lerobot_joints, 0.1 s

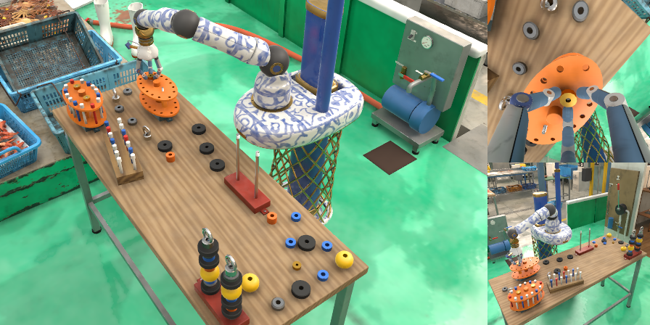R joints 26 60 -59 82 53 67 87, 334 -472 156, 0 -1 -100, -100 -2 0, 29, tips 0 -23 146, 20 11 146, -21 10 146. Torso joints 579. Base. Camera 1091 1262 1326, -43 -61 -67, -82 58 1
{"j1.pos": 26.2, "j2.pos": 60.3, "j3.pos": -58.6, "j4.pos": 82.0, "j5.pos": 53.2, "j6.pos": 67.3, "j7.pos": 86.5, "grip.pos": 21, "thumb_x.pos": 0.0, "thumb_y.pos": -22.5, "thumb_z.pos": 146.4, "index_x.pos": 19.5, "index_y.pos": 11.4, "index_z.pos": 145.6, "middle_x.pos": -20.6, "middle_y.pos": 10.1, "middle_z.pos": 146.0, "t1.pos": 578.9, "forward.pos": 0.0, "left.pos": 0.0, "turn_left.pos": 0.0}

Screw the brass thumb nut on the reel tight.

{"j1.pos": 28.3, "j2.pos": 57.4, "j3.pos": -53.6, "j4.pos": 81.8, "j5.pos": 47.9, "j6.pos": 64.9, "j7.pos": 60.7, "grip.pos": 21, "thumb_x.pos": 0.0, "thumb_y.pos": -22.4, "thumb_z.pos": 146.4, "index_x.pos": 19.7, "index_y.pos": 11.5, "index_z.pos": 145.5, "middle_x.pos": -20.3, "middle_y.pos": 10.1, "middle_z.pos": 145.9, "t1.pos": 579.0, "forward.pos": -0.1, "left.pos": -0.2, "turn_left.pos": 0.0}
